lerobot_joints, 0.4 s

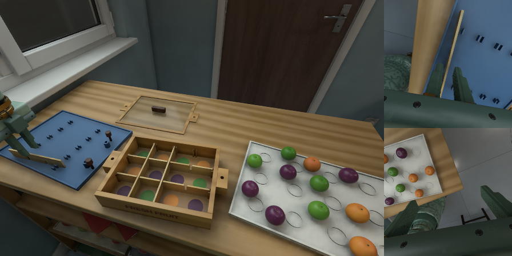R joints 136 52 -100 76 -131 143 148, 542 -384 303, 0 0 -100, 0 -100 0, 110. L joints 77 110 -75 103 125 -92 -57, 315 607 69, 0 0 -100, 98 22 0, 19. Torso joints 215. Base. Head 26 41. Camera 198 37 456, 68 33 -66, 44 -90 0
{"right_j1.pos": 136.5, "right_j2.pos": 52.4, "right_j3.pos": -99.5, "right_j4.pos": 76.2, "right_j5.pos": -130.9, "right_j6.pos": 143.4, "right_j7.pos": 148.4, "right_grip.pos": 100, "left_j1.pos": 76.5, "left_j2.pos": 110.1, "left_j3.pos": -74.8, "left_j4.pos": 102.5, "left_j5.pos": 124.6, "left_j6.pos": -92.4, "left_j7.pos": -57.1, "left_grip.pos": 17, "t1.pos": 214.8, "forward.pos": 0.0, "left.pos": 0.0, "turn_left.pos": 0.0, "pan.pos": 26.1, "tilt.pos": 41.1}

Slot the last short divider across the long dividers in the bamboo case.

{"right_j1.pos": 136.5, "right_j2.pos": 52.4, "right_j3.pos": -99.5, "right_j4.pos": 76.2, "right_j5.pos": -130.9, "right_j6.pos": 143.4, "right_j7.pos": 148.4, "right_grip.pos": 100, "left_j1.pos": 76.1, "left_j2.pos": 109.3, "left_j3.pos": -77.6, "left_j4.pos": 102.2, "left_j5.pos": 122.2, "left_j6.pos": -88.4, "left_j7.pos": -58.6, "left_grip.pos": 17, "t1.pos": 214.8, "forward.pos": 0.1, "left.pos": 0.1, "turn_left.pos": 0.0, "pan.pos": 26.1, "tilt.pos": 41.1}
